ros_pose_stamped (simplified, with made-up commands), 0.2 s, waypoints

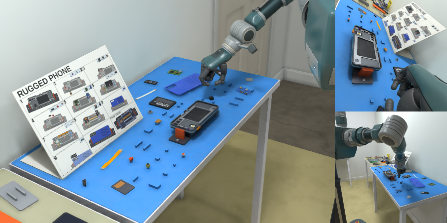R 354 -323 63, 12 6 -99, 89 43 14, 10, tips 17 29 106, 18 65 108, 6 43 74, -10 40 66, -22 39 59. Base. Camera 422 1121 799, 6 -86 -50, -100 -5 -3
pose: {position: {x: 0.3539, y: -0.3229, z: 0.0629}, orientation: {x: 0.529, y: 0.846, z: 0.058, w: 0.036}}
gripper: {position: 0.0096}
thumb: {thumb_x: 0.0172, thumb_y: 0.0294, thumb_z: 0.1064}
index: {index_x: 0.0175, index_y: 0.0646, index_z: 0.1078}
middle: {middle_x: 0.0063, middle_y: 0.0433, middle_z: 0.0744}
ring: {ring_x: -0.0097, ring_y: 0.0403, ring_z: 0.0661}
little: {little_x: -0.0217, little_y: 0.0395, little_z: 0.0592}
base: {forward: 0.0000, left: 0.0000, turn_left: 0.000}

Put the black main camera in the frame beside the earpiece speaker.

pose: {position: {x: 0.3531, y: -0.3354, z: 0.0467}, orientation: {x: 0.587, y: 0.807, z: 0.055, w: 0.040}}
gripper: {position: 0.0098}
thumb: {thumb_x: 0.0172, thumb_y: 0.0286, thumb_z: 0.1065}
index: {index_x: 0.0180, index_y: 0.0641, index_z: 0.1081}
middle: {middle_x: 0.0063, middle_y: 0.0434, middle_z: 0.0746}
ring: {ring_x: -0.0104, ring_y: 0.0400, ring_z: 0.0656}
little: {little_x: -0.0214, little_y: 0.0394, little_z: 0.0584}
